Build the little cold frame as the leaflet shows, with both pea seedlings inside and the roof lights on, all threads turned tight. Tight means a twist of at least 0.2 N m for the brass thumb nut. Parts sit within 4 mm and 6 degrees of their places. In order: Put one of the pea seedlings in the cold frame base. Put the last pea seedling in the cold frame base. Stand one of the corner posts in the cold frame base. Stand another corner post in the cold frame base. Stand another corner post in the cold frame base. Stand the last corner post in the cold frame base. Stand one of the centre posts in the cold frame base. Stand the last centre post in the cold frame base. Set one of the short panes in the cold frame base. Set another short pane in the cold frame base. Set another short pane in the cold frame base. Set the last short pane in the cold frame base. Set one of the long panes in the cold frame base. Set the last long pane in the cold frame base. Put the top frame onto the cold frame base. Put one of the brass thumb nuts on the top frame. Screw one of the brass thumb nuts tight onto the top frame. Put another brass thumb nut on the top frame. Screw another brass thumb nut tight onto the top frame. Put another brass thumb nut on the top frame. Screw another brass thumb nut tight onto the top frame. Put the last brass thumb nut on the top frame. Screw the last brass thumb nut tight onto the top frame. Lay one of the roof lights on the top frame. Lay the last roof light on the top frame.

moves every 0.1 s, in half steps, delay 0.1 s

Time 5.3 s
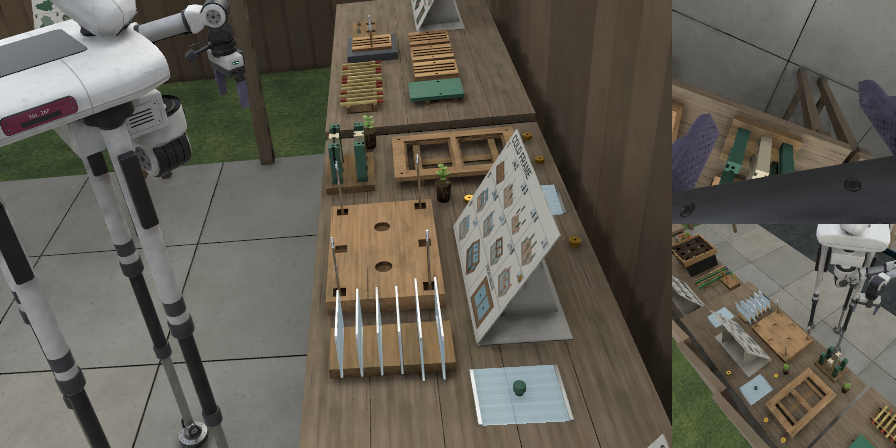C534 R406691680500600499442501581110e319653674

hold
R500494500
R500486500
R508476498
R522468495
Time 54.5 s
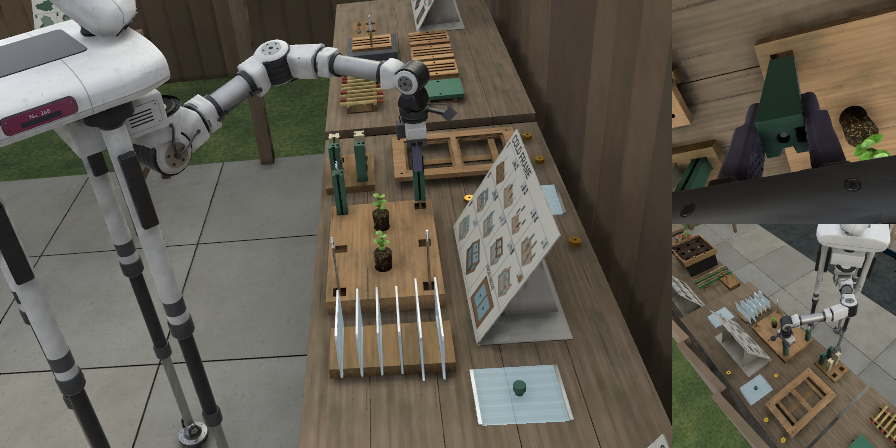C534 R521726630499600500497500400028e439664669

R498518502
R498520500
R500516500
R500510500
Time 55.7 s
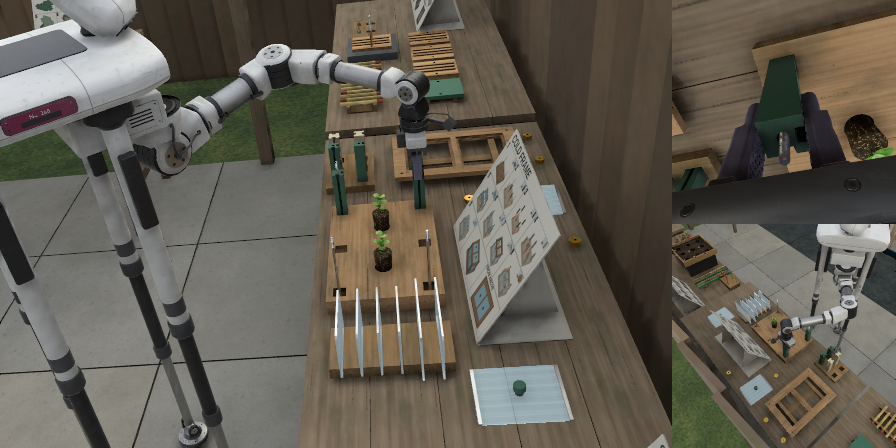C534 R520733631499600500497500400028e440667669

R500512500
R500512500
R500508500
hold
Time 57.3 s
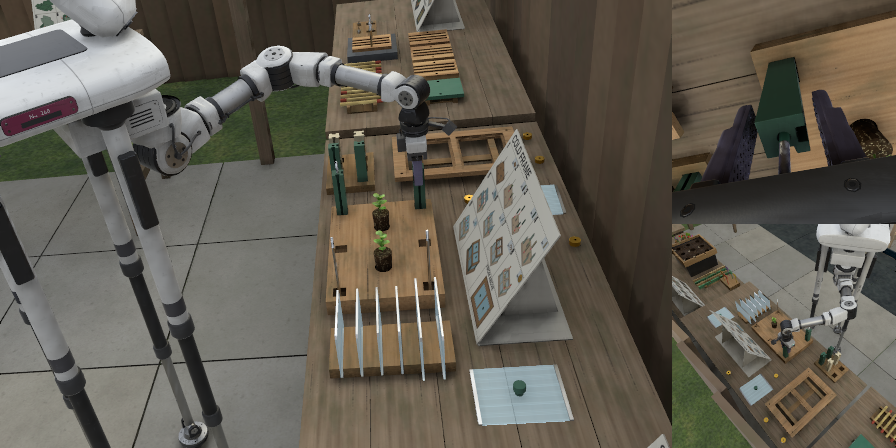C534 R520734630499600500497500400044e440667669

R490438508500502502500
R479422521500508500500
R463420533500514500500
R443436552502520500500
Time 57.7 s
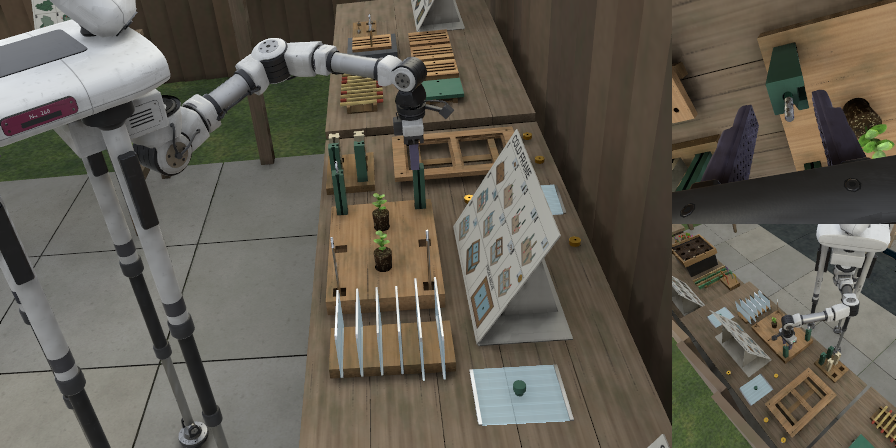C534 R517720634500600500494500400044e434659672

R428460564502524500500
R420482570500526502500
R420494572500528502500
R418500574500528502500
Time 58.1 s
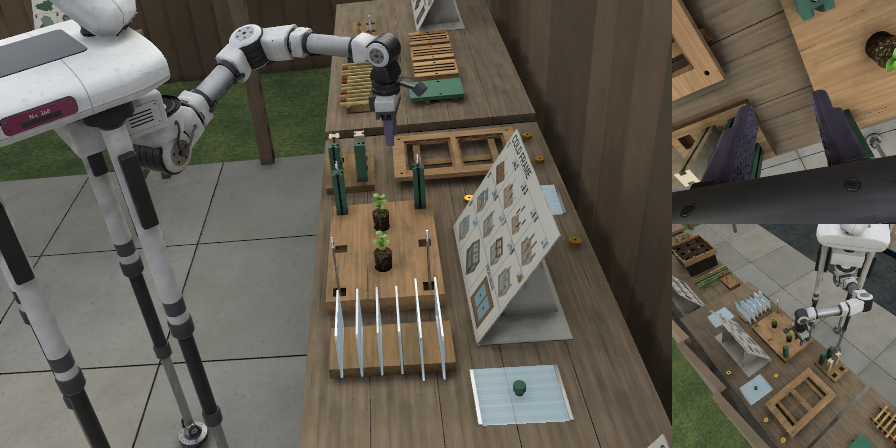C534 R502712647500600501476500403044e417656684

R418500574500528500500
R418500574500528500500
R418500574500528502500
R418500574500528502500
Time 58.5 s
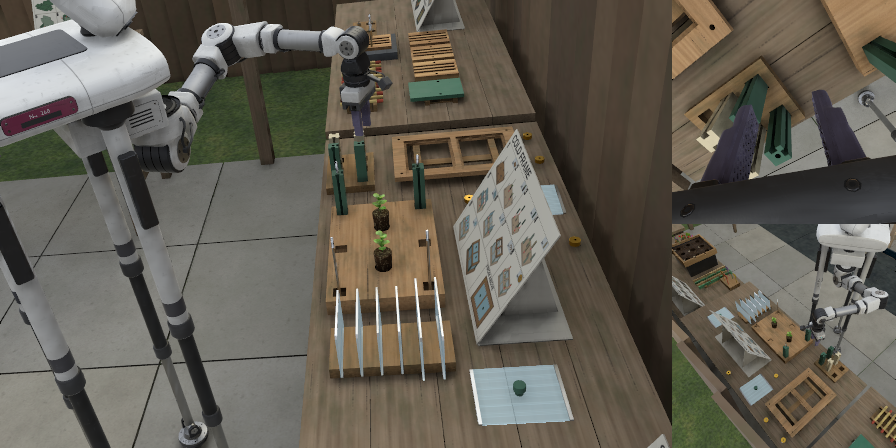C534 R484712663500600501456501410044e397657693

R420498572500528502500
R418500574500528502500
R418500574500528502500
R418500574500528500500
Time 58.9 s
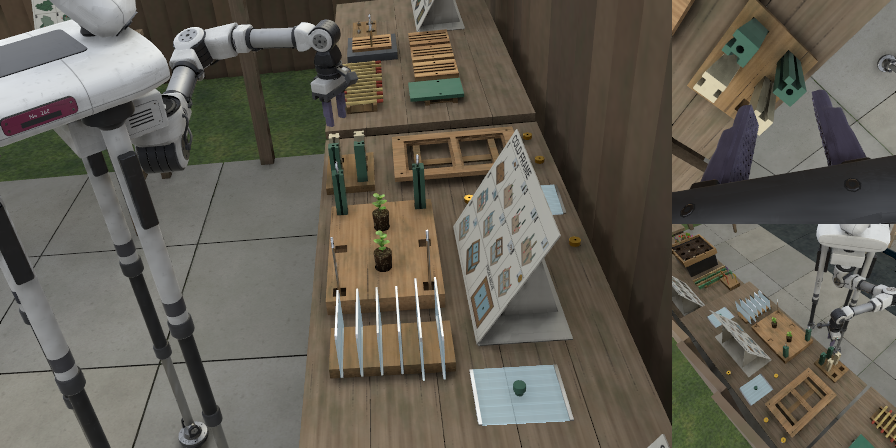C534 R467712679500600500438500421044e377661697

R418498572502528500500
R418498574502528502500
R420498574500528502500
R420498574500528502500
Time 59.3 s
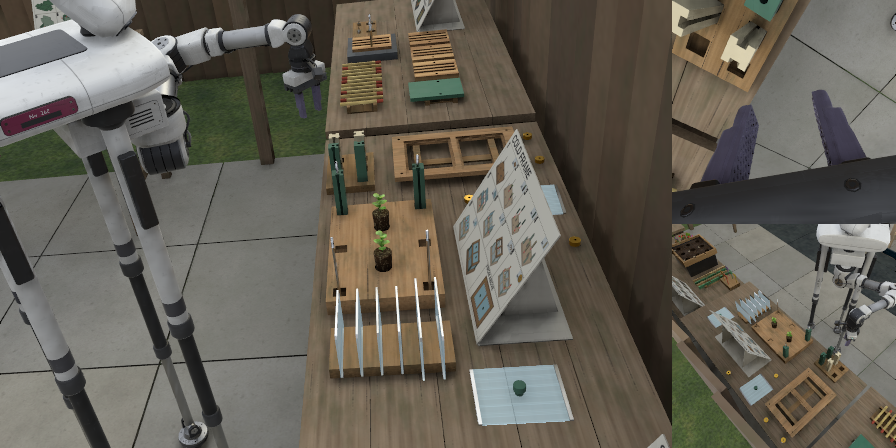C534 R449711695500600500423500436044e358665697

R420498572500528500500
R420498572500528500500
R422500570502526502500
R432514562502522502500
